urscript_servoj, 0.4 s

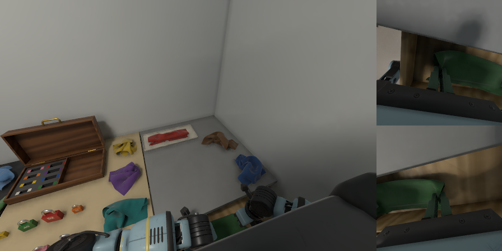R joints -9 46 -18 121 38 -80 29, 240 -310 771, 6 10 -99, 8 -99 -9, 9. L joints 51 -2 -98 90 38 -83 101, 231 -111 770, 10 -7 -99, 6 -100 8, 6. Torso joints 519. Base. Head -17 37. Camera 91 -26 1458, 76 -24 -60, -30 -96 0
servoj([-0.1597, 0.8044, -0.3190, 2.1076, 0.6549, -1.3938, 0.5102]) # right
rq_move(235) # right
servoj([0.8828, -0.0397, -1.7056, 1.5694, 0.6563, -1.4464, 1.7666]) # left
rq_move(241) # left
set_torso([0.519])
set_base([0.000, 0.000, 0.0000])
set_head([-0.3004, 0.6495])

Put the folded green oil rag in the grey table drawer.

servoj([-0.1596, 0.7995, -0.3247, 2.0935, 0.6485, -1.3822, 0.5038]) # right
rq_move(240) # right
servoj([0.8766, -0.0413, -1.7088, 1.5544, 0.6513, -1.4346, 1.7610]) # left
rq_move(243) # left
set_base([0.000, 0.000, 0.0001])
